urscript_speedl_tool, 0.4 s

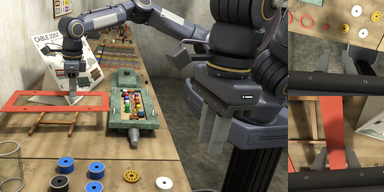R -228 329 789, 0 100 0, -20 0 98, 37. L 133 211 337, -1 100 0, -24 0 97, 26. Base. Camera 427, 4 38 92, 100 -9 0

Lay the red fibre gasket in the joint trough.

speedl(in_tool([-0.074, 0.010, -0.063, 0.01, -0.01, -0.68]), a=5) # right
rq_move(184) # right
speedl(in_tool([0.000, 0.000, 0.000, 0.00, 0.00, 0.00]), a=5) # left
rq_move(196) # left
set_base([0.000, 0.000, 0.000])
